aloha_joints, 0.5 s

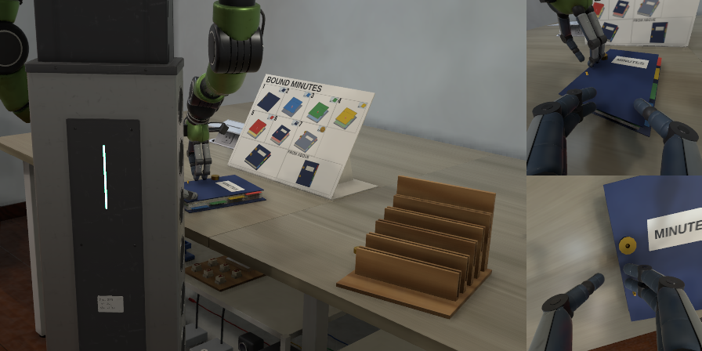R joints -15 0 72 10 -34 164, 478 -103 44, -2 -1 -100, -91 -41 2, 27, tips 0 -22 145, 12 21 147, -12 22 147. L joints -50 -12 57 126 -31 -43, 319 -77 43, 77 -50 -40, -60 -79 -15, 52, tips 0 36 145, 12 -33 147, -12 -33 147. Torso joints 795. Base. Camera -1341 -254 565, 96 -1 -28, -1 -100 2
[-0.869, -0.213, 0.988, 2.192, -0.543, -0.743, 0.41, 0.000, 0.036, 0.145, 0.012, -0.033, 0.147, -0.012, -0.033, 0.147, -0.263, -0.002, 1.253, 0.181, -0.591, 2.865, 0.21, 0.000, -0.022, 0.145, 0.012, 0.021, 0.147, -0.012, 0.022, 0.147, 0.795, 0.000, 0.000, 0.000]

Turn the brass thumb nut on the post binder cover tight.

[-0.877, -0.211, 0.980, 2.182, -0.524, -0.739, 0.46, 0.000, 0.042, 0.146, 0.012, -0.033, 0.147, -0.012, -0.032, 0.147, -0.209, -0.006, 1.301, 0.429, -0.721, 2.442, 0.21, 0.000, -0.022, 0.146, 0.012, 0.021, 0.147, -0.012, 0.021, 0.147, 0.795, 0.000, 0.000, 0.000]
